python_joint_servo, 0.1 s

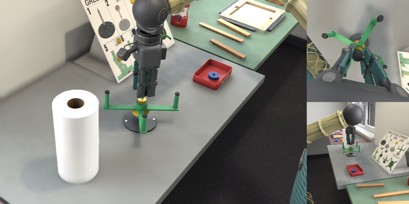R joints 117 32 75 110 -69 -83 -148, 648 -21 129, -1 0 -100, 67 -75 0, 28. Torso joints 401. Camera 299 802 779, 28 -74 -62, -90 -42 9
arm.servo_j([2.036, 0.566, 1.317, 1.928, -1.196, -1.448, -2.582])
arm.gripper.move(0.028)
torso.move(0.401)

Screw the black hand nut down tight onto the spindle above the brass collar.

arm.servo_j([2.030, 0.564, 1.308, 1.930, -1.210, -1.437, -2.594])
arm.gripper.move(0.021)
